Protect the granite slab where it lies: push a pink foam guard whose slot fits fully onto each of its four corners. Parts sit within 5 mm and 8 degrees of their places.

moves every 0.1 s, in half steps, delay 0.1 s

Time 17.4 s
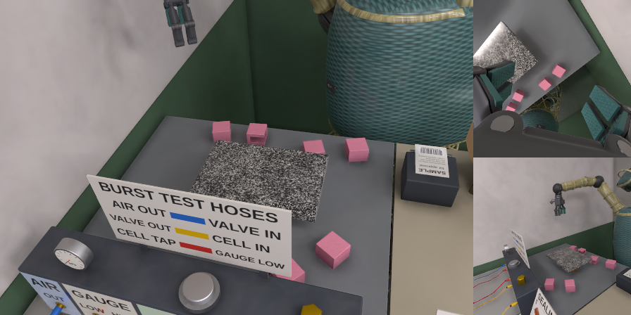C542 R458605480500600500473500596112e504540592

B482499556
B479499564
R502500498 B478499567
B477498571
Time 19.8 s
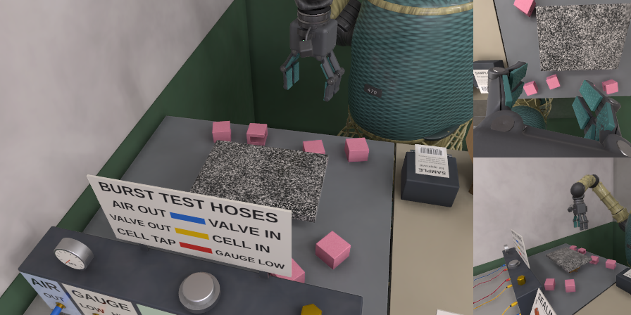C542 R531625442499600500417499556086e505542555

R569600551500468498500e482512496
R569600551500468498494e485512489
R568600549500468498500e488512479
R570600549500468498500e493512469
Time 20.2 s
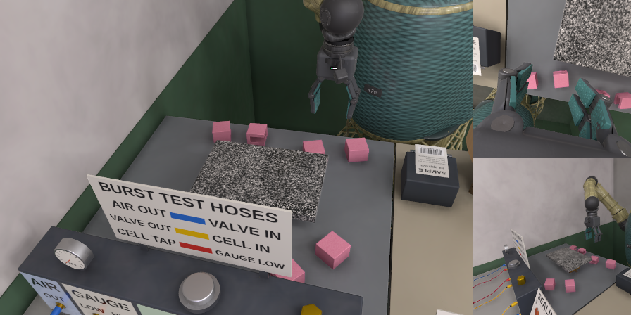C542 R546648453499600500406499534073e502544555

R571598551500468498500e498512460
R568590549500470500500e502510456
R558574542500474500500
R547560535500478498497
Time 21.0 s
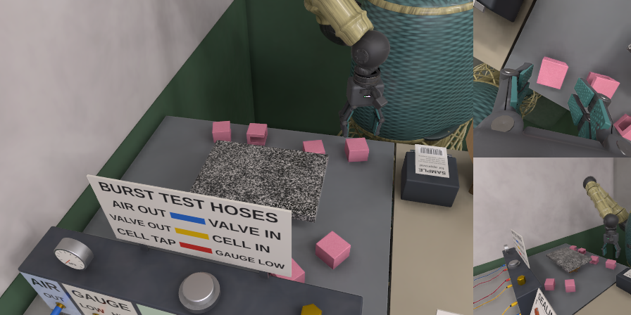C542 R568677468500600500400500501070e504546540

R500500500
hold
R500502500
R500520498e500506482
R500538498502502500500e503510468
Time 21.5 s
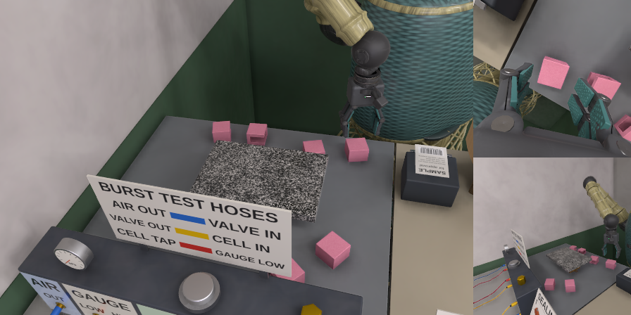C542 R568677468500600500400500500070e504546539

R500542498e507508467
R500534498e509506473
R500532500e509504473
R500530500498500500490e510504477
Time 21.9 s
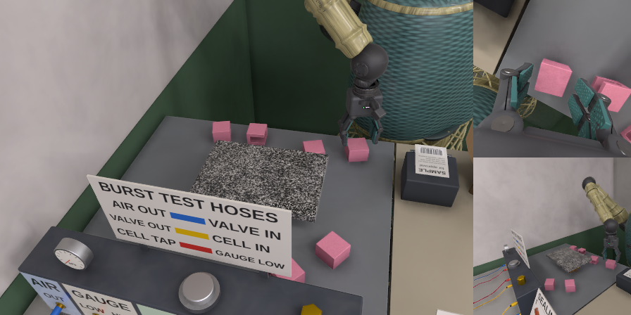C542 R568685468500600501400500501070e506548532

R500522500e506504482
R500514502e503504488
R500506500e503502494
Re502502498
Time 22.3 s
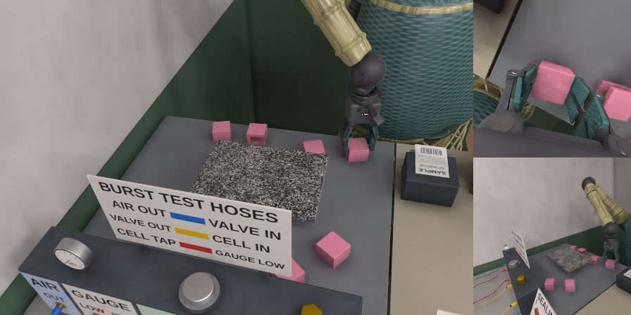C542 R568691468500600500400500501060e507549528

hold
R500498500500500500473
hold
hold
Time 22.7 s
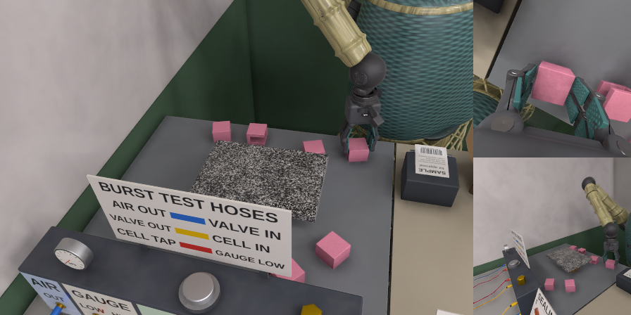C542 R568691468500600500400500501057e507549528

hold
R500506500
hold
hold
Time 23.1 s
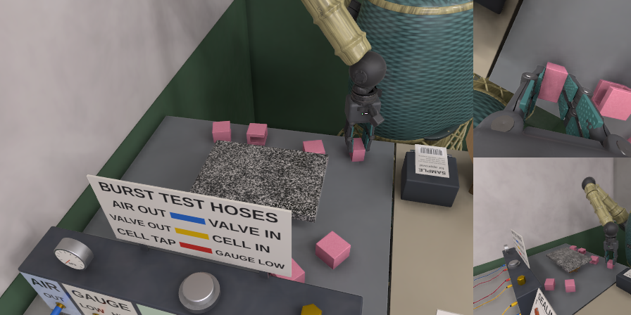C542 R568690468500600500400500501034e507549529

R499504488500494502500
R499500472500488502500
R497492447500480500500
R491484425500470500500e467540471
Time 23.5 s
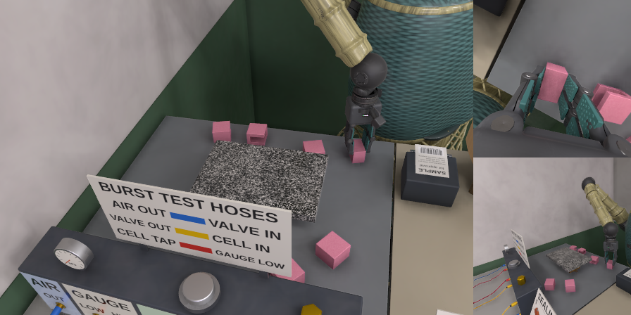C542 R567690465499600500400499497034e506550527

R485478404500462500500e461552462
R478476389500456500500e464556456
R473474385500452500500e468556455
R469474387498452500500e472556457
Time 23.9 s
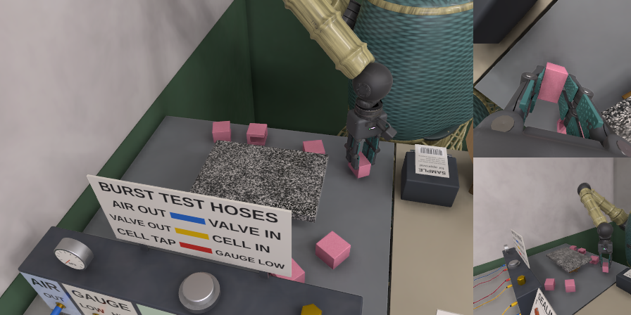C542 R564685445500600501405500469034e498560519

R462474388498452500500e476556458
R456474391498452502500e480554458
R452474393498450502500e484554460
R446478394498450502500e488554459
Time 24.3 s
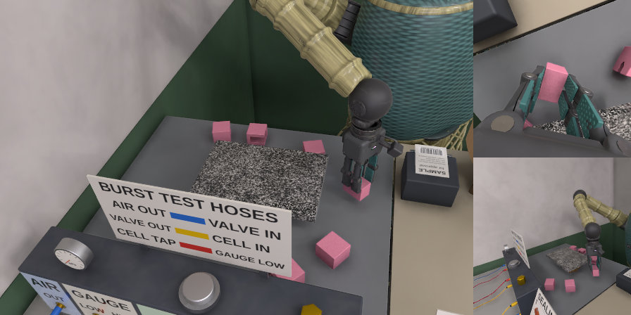C542 R556679420500600501423500436034e492573509

R439484398498452502500e490554459
R437488402498454502500e492554459
R442494416498458500500e495550463
R448498433498466500500e499540470
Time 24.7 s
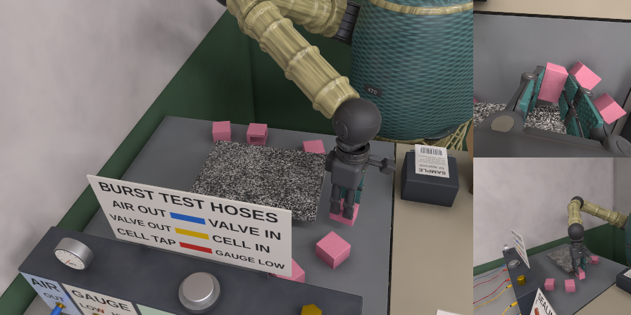C542 R543675398500600501452501413034e490586500

R464500454498476502500e502526480
R479498472498486502500e501514488
R491498487498494502500e500506496
hold
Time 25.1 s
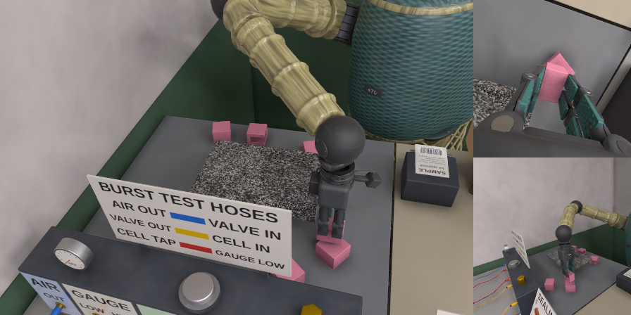C542 R534675387500600501470501405034e490593495

hold
hold
hold
R497502506
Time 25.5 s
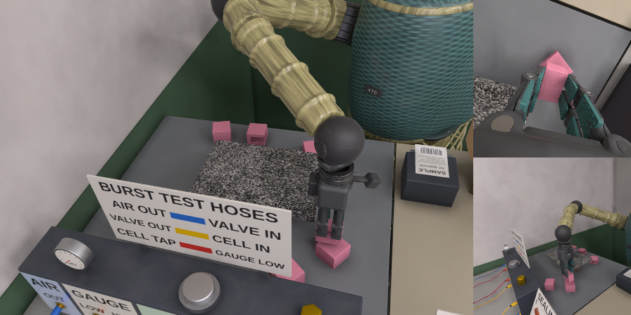C542 R534675386499600500470500404034e490593495

R493502511
R489500515
R486500519
R486502521
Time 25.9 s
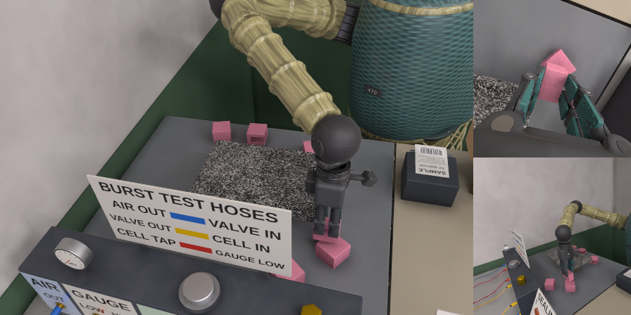C542 R532675388499600500470500405034e488592497

R486500517
R491500511
hold
hold
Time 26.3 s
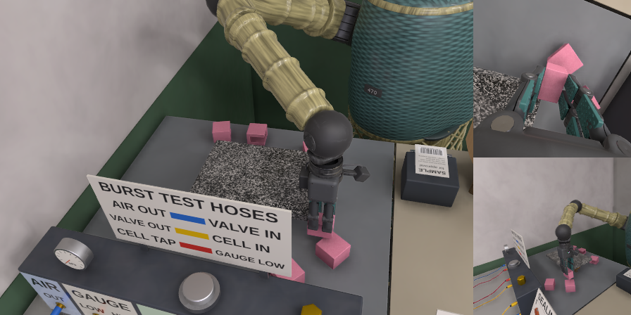C542 R530675392500600500470499405034e486591500

hold
R495500508
R489500515
R484500519e484502517
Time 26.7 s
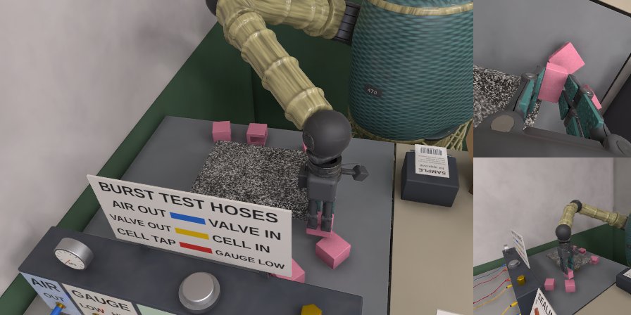C542 R529675393500600500470500405034e486591501

R482500520e484502519
R482500520e486498519
R484498521e488498517
R489500515
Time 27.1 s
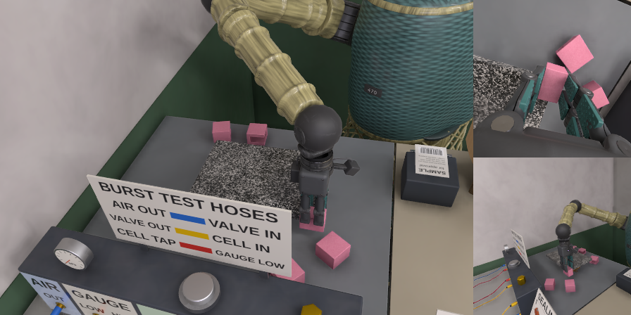C542 R526675397500600500470500405034e482591505

R493500509502502502524
hold
R502502504
R499502510
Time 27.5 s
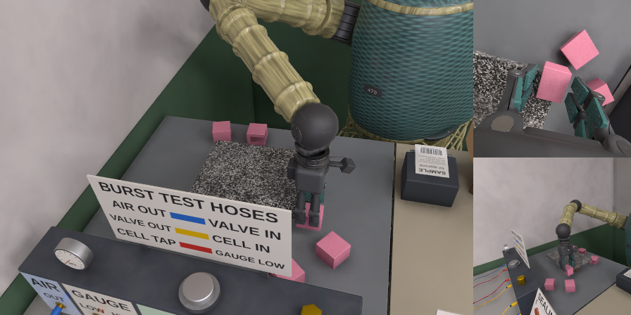C542 R524676399499600500469500405059e481591507

R495500514
R494498516
R494498516
hold
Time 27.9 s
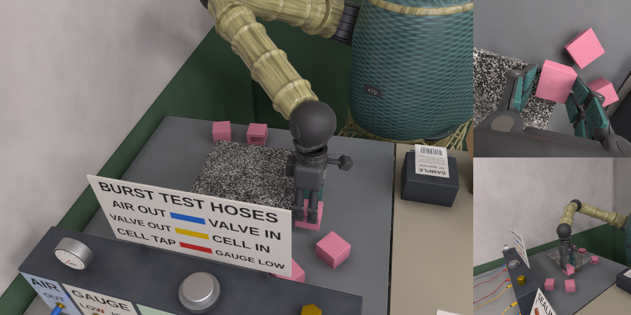C542 R524676401499600500470500405059e480590509

R498500502
R498500498
hold
R500500498
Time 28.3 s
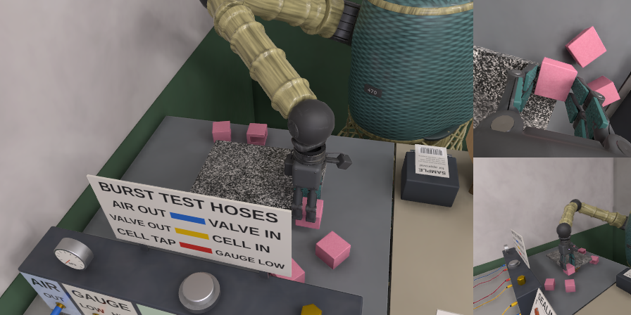C542 R523676402499600500470500405059e480590510

hold
hold
hold
R500486502500498500503
R501474508500498500504
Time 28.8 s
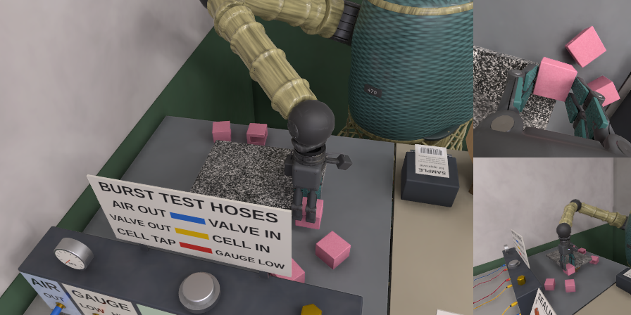C542 R523676402499600500469500405058e480590509

R506468525500496500500e492486525
R512472547500494500500e482486538
R515484574500490500500e477482556
R519494598500486500504e471482572
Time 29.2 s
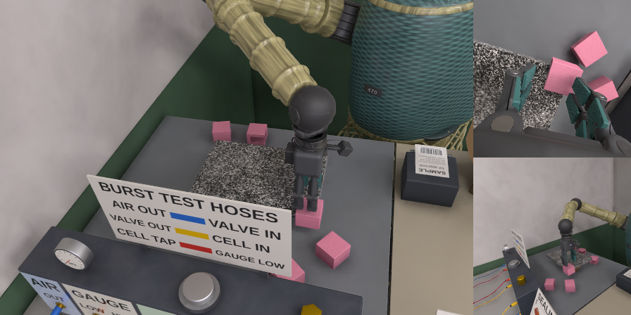C542 R524670407499600500473500404062e479587515

R523498613500484498500e468486581
R523500617502484498500e470486584
R525500621502482500500e474488584
R525500619502482500504e476492584
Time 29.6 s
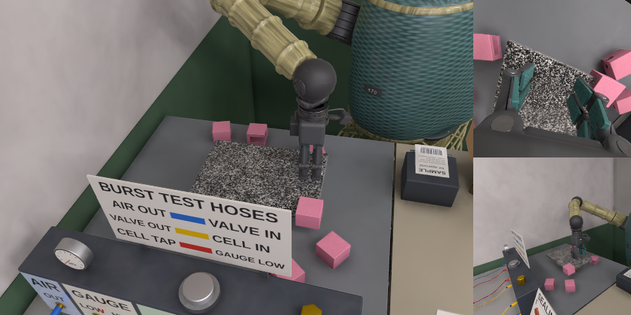C542 R529669431499600500484499401067e472583532

R525500619502484498500e478496584
R523502615502484498500e480498580
R519506596502486500500e484502565
R517516576502488500500
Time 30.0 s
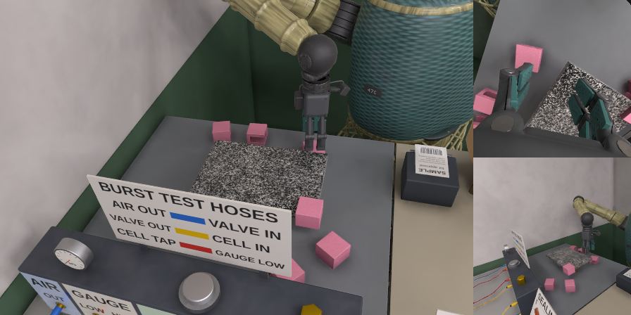C542 R534669457499600499497499400070e467581551

R510536547
R506548525504496498500
R501542508
R502528500e491516489
